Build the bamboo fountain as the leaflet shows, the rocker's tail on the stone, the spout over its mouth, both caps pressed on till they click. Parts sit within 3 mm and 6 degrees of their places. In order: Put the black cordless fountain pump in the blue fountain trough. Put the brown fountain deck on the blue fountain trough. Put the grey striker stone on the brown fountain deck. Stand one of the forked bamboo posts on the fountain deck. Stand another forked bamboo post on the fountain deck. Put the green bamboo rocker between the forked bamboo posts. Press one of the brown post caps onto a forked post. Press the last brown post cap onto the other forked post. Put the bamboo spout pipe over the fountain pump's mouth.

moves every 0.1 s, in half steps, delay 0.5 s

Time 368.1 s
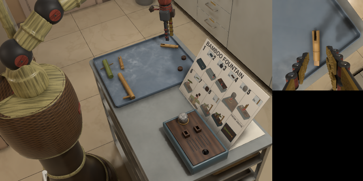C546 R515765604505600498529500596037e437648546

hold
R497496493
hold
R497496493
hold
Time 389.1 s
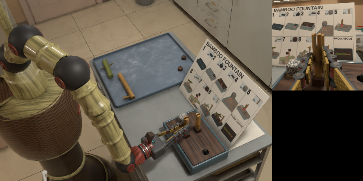C546 R518755433582505556556500417019e430655419

hold
hold
R497500504500500502513
R497498504
hold
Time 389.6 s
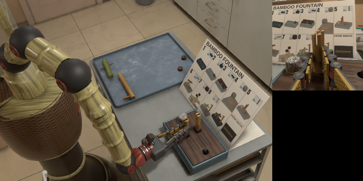C546 R518758433582504556556500417019e431658418

hold
hold
R496494501
hold
hold
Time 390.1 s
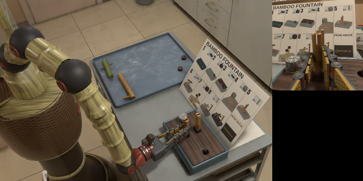C546 R518758433582505556556500417025e431658418

hold
R485490494
R470478483
R461450476500498502500
R460422482499492506500
R461406515502478514500
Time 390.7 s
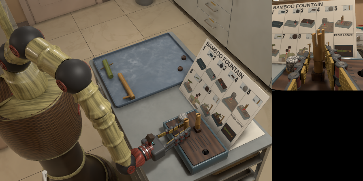C546 R518758433582505556556500417032e431657418

R458412552502462527500
R449440587500450538500
R436470606497444546500
R429490615491442547500
R427496613485442546514
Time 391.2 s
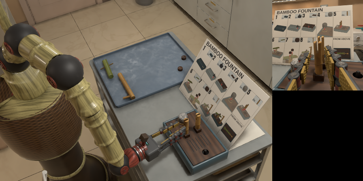C546 R511747429580508559559502419032e423643417

R425498612477444543500
R425498612472448540500
R425498612468450536500
R425498612465452531500
R425498610460454526500
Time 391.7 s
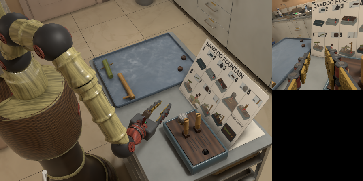C546 R493737456534536587584529454032e424624429

R427498609459458520500
R427498609458460512500
R427498609457460506500
R430496607458462498500
R430498607461464492500
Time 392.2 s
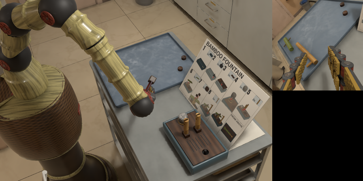C546 R474738484483564575586546479046e426609454

R430498605464466487500
R432496603468468483500
R432496603473468478500
R433498601477468474500
R435502602484470471500
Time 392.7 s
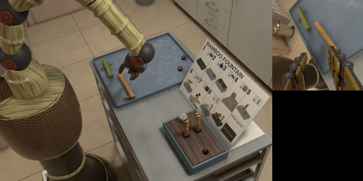C546 R456738512462585536590543492046e417596484

R437512600490470470500
R444542589496470471500
R455572570500472472500
R472592542503480478500e516542569
R485594518506486487500e534548560
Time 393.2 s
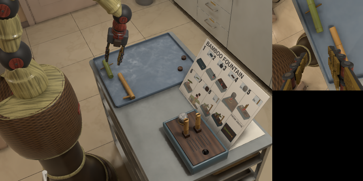C546 R440739537474597505596525508046e398589506

R495576503e538544544
R499552496505498497500
R501522494
R497506493
hold
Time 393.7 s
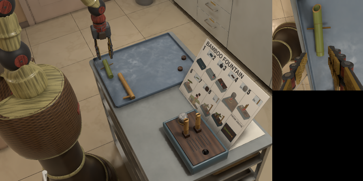C546 R428755557498600498595503531046e395595523

R498498498500500500500
R500500498
R500512500
R500526500500502500500
R498544500
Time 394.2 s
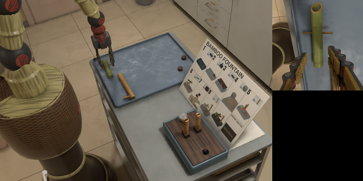C546 R428765557500600500594500533046e399600527

R498552500
R496544497
R498528498500500500472
R498512498
R498504498
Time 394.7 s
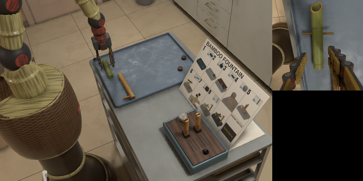C546 R428769557500600500595500532046e402604530

hold
hold
hold
hold
hold
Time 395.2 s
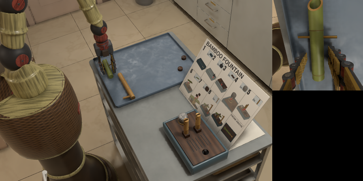C546 R428778557499600499595501532046e405610534

hold
hold
hold
R497496493
hold
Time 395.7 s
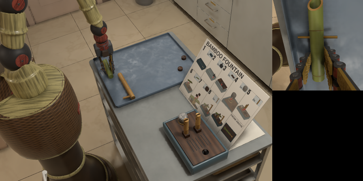C546 R428778558499600499595501532026e405610534

hold
hold
R498480498
R501460492
R518442476500490498500
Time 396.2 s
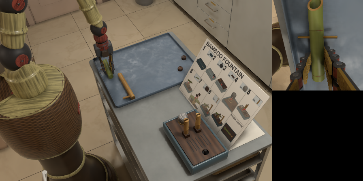C546 R428778557499600499595501532026e405610534

R535436455500478498500
R555448431496456497500
R567466417493438495500
R573476416491426493500
R571476417489422492500
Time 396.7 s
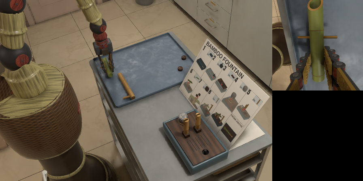C546 R429772555500600500594500535026e403605529

R567476417487422494500
R567474417484422496500
R569474417484422496500
R569476415484424496500
R571476415484424498500
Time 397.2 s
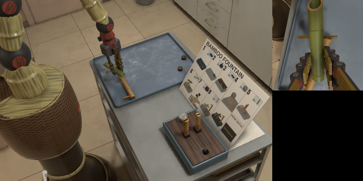C546 R447762536505600497562499579026e407598515

R569476415482422499500
R569476417480422499500
R569474417478424499500
R571474417478424501500
R569476417477424503500
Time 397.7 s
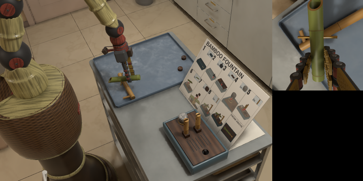C546 R465757514512599491497509600026e411595503

R571476417477426503500
R571474415475426502500
R571474415473426504500
R569476417473426504500
R569476417471426506500
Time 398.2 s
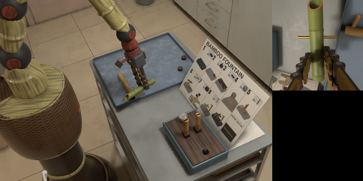C546 R484751493520597485434525571026e416595493

R571474417471426506500
R571474415471428508500
R573476414471434508500
R569482419477450505500
R559490432486468502500
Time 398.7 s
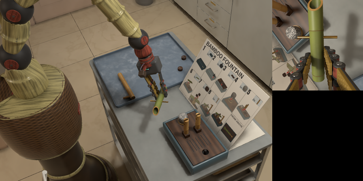C546 R504745469528593478404529501026e422595484

R537508455492484501500
R517520478
R505518495
hold
hold
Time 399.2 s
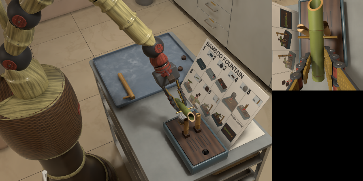C546 R522741449534591475413520455026e428599474

hold
hold
hold
R500498502
hold
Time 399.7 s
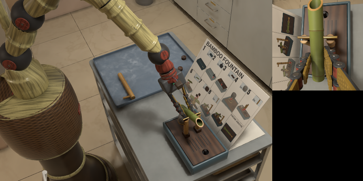C546 R523744448534590474414519454026e431602473

R498498502
hold
hold
hold
hold
R498500502500498498500
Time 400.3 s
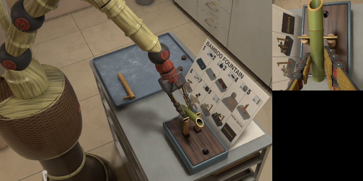C546 R523745448534590474414519454026e431602473

R498502502498496498500
R498502502
R498502502
R498504500
R498508500
R498508500
R496510501
R496508501500500498500
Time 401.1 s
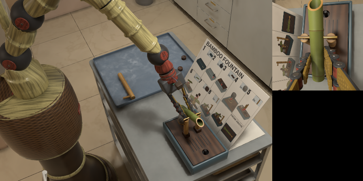C546 R523746448535590474415520452026e431603473

R496508499
R496508499
R496508501
R498508502
R498508502
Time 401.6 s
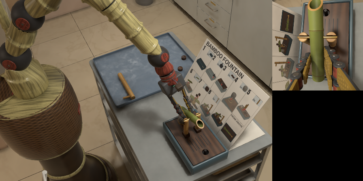C546 R523749448535590474415520452026e433605473

R498510500
R498506500
hold
hold
R498500500500500500514
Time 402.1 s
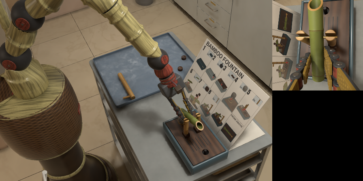C546 R523752448536590474415520452026e434607473

R498498500
hold
hold
hold
R496494501
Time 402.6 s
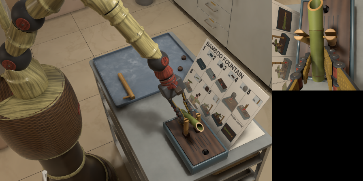C546 R523753448536590475415521452026e435607472

hold
hold
hold
R491482509
R485466522
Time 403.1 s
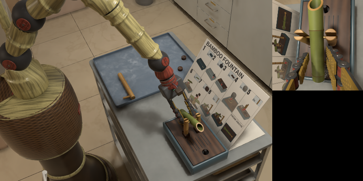C546 R523753448536590475415520452040e435607472

R486458555502504500500
R487466587506508503500
R499482617509512507500
R505498632515516510505
R510506637517520511500
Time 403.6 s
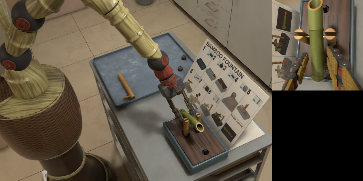C546 R522750450536590475415521452040e432605474

R508506635519522509500
R506506636519522511500
R506504636517522511500
R506504636517522511500
R507506634517522511500
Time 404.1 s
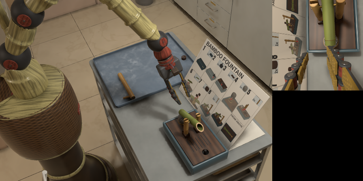C546 R522746475529593478409520463040e432603488

R509504633516522513500
R509504633516522513500
R509508633516522513500
R507516628514522512500
R505544604512520512500
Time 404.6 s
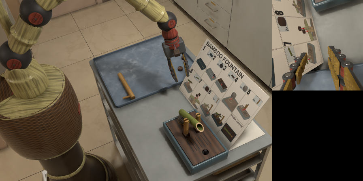C546 R524748511517598487402515485045e437610503

R502570571511516510500
R499572532507510505500
R499552510
R496524497
hold
